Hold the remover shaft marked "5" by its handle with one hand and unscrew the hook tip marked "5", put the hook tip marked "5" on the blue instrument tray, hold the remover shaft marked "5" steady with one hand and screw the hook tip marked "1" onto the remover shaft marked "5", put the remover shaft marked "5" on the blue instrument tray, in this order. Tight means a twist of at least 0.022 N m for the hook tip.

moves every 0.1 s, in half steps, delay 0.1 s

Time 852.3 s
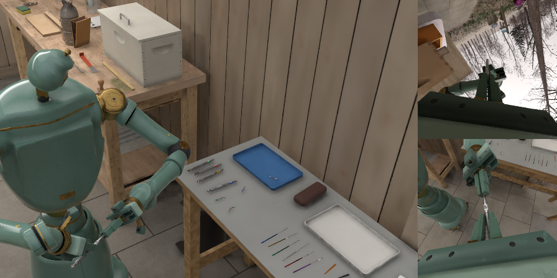C535 R420766491540574554590482460009e336741497 L425768503457493410558422479004e476772620

L497498501450492396500e510480494
L500500500450492396500e514468492
L500498500449492398500
L497500501451492399500e520452486
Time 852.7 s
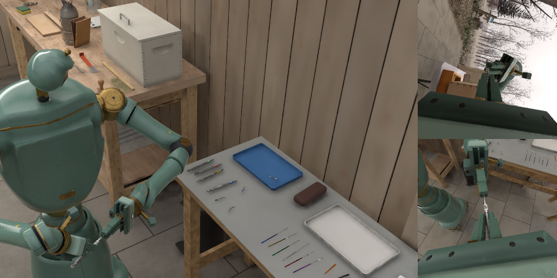C535 R420766491540574554590482460009e336741497 L425768503457492410487402514004e478767619

L497500501452490397500
L498498499452490397500
L497498501452492397500
L497500501450492396500
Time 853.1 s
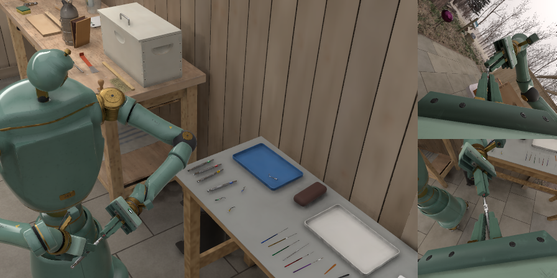C535 R420766491539574554590482460009e336741497 L425768503457493410425447539004e482757616

L497500501450492396500
L498500499452492397500
L498498499452492397500
L497500501452492397500
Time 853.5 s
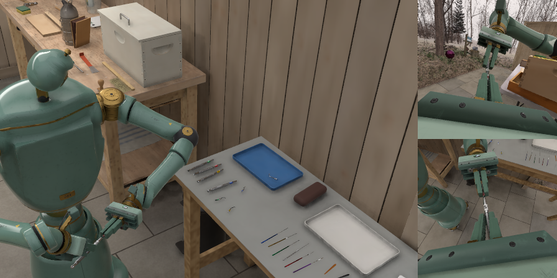C535 R420766491539575554590482460009e336741497 L425768503457493410412527539004e483751613

R499498502500500500500 L497500501452492397500e503462483
L498500499450492396500
L498498499453494402500
L498500499471496439500
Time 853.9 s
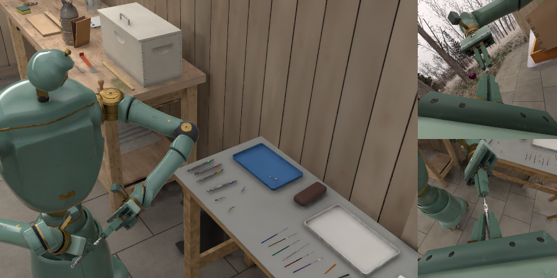C535 R420766491539575553590482460009e336741496 L425768503457493410456589514004e483744610

hold
R501498503 L500500500499500497500
hold
hold
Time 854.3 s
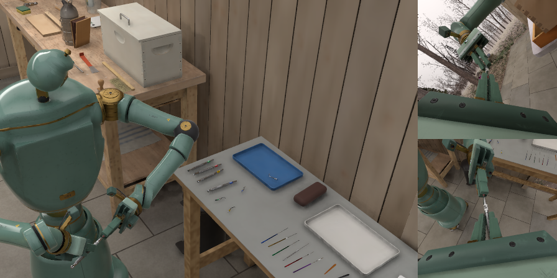C535 R420766491539575553590482460009e336741496 L425768503457493410465593509004e483743610

L497498501500500500514
hold
hold
hold
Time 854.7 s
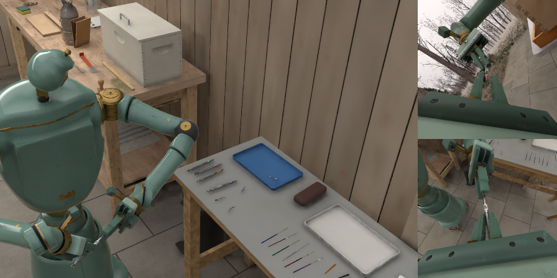C535 R420766491539575554590482460009e336741497 L425768503457493410465593509018e483743610

L500500500503500507500
L499500502522504541500
L499498502539506579500e501518510
L501496503547508598500
L499498502548508603500
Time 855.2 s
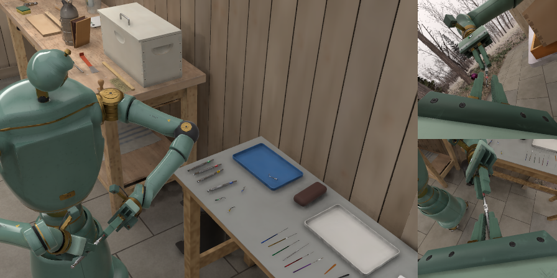C535 R420766491539575554590482460009e336741497 L425768503457494410434570526018e483747612

L499500502550508604500e496534514
L499498502550508604500
L502498501548508603500e495530513
L502500501550508604500
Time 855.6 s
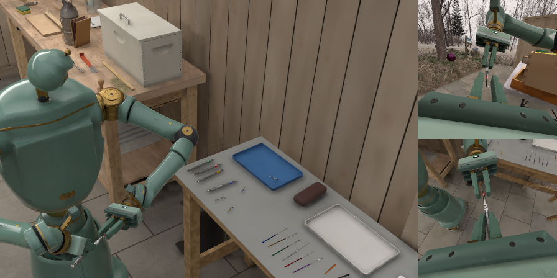C535 R420766491539575554590482460009e336741497 L425768503457494410410494543018e482754615

L500498500548508603500
L499498502548508603500e493536512
L499498502550508604500
L501498503550510604500e487538513
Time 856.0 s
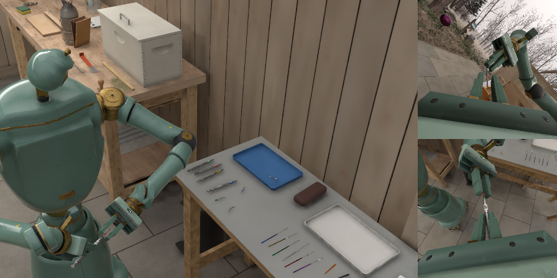C535 R420766491539575554590482460009e336741497 L425768503457493410446422532018e481762617

L499498502548510603500
L499498502550508604500
L499500502550508604500
L499498502549508601500
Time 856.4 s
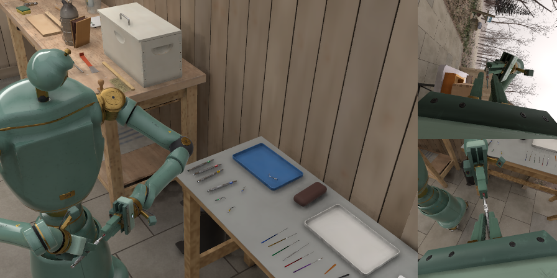C535 R420766491539575554590482460009e336741497 L425768503457493410518402499018e477770620

L499498502549508601500
L500498500548508603500
L500500500548510603500
L499500502549510601500
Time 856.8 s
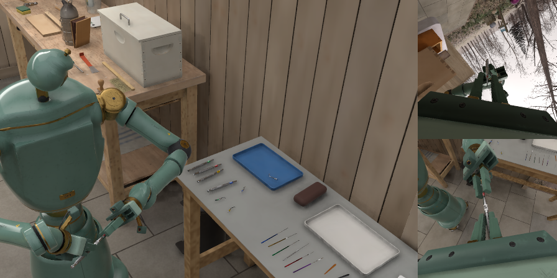C535 R420766491539575554590482460009e336741497 L425768503458493410578447468018e475773620

L499498502549508601500
L499498502549508601500
L499498502548510603500
L499498502548510603500
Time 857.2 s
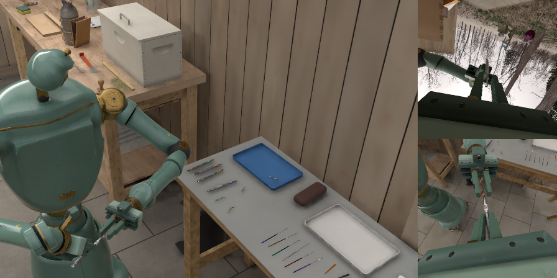C535 R420766491539575554590482460009e336741497 L425768503458493410586527457018e475774620

L500500500549508601500
L500498500549508601500
L497498501551510602500
L499498502549510601500
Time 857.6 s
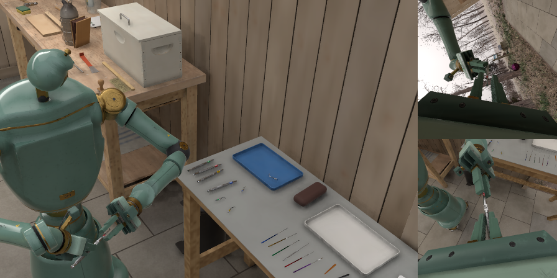C535 R420766491539575554590482460009e336741497 L425768503458493410538589476018e475774620

L499498502548508603500
L499500502546508595500
L499498502530506560500
L500498500510502522500
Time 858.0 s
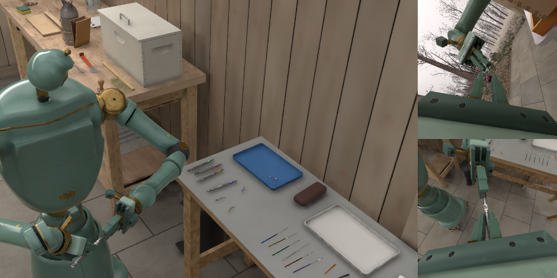C535 R420766491539575554590482460009e336741497 L425768503457494410469595508018e475774620

hold
hold
hold
L499500502500500500482
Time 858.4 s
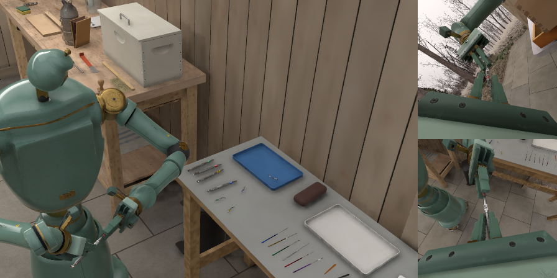C535 R420766491539575554590482460009e336741497 L425768503457493410465593510018e475774620

hold
hold
hold
L499498502496500491500
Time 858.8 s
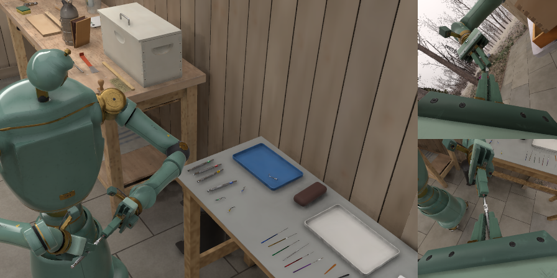C535 R420766491539575554590482460009e336741497 L425768503457493410465593510004e475774620

L499498502479496457500
L500498500461492421500
L500500500452492401500
L499498502452492397500
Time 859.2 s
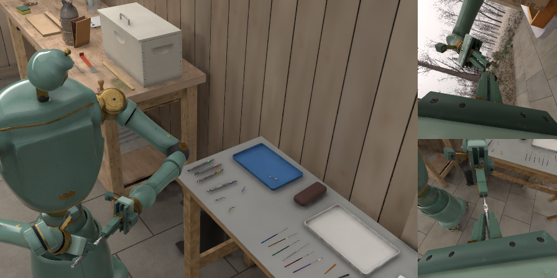C535 R420766491539575554590482460009e336741497 L425768503457493410513598486004e475774620

L499498502452490397500
L499498502450490396500
L500500500449492398500
L500500500451492399500
